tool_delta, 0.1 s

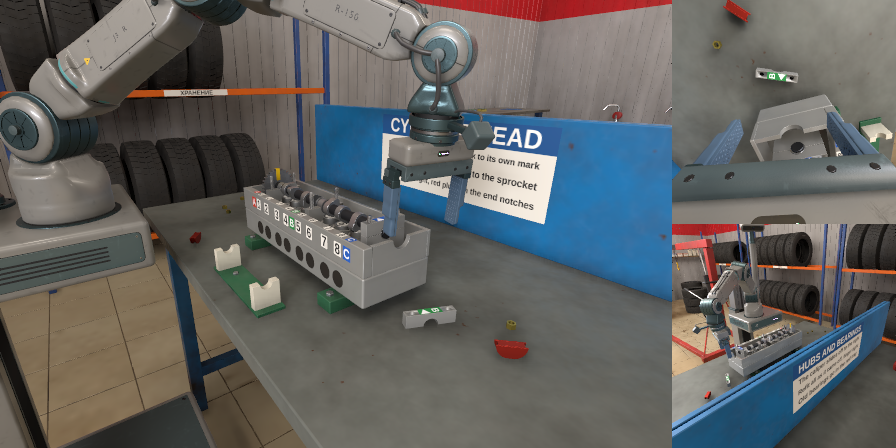R 125 188 527, -3 99 10, -91 1 -42, 100. Base. Camera 1156, 0 34 94, 100 1 0

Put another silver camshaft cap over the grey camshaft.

R522495545502493513500 B500500500
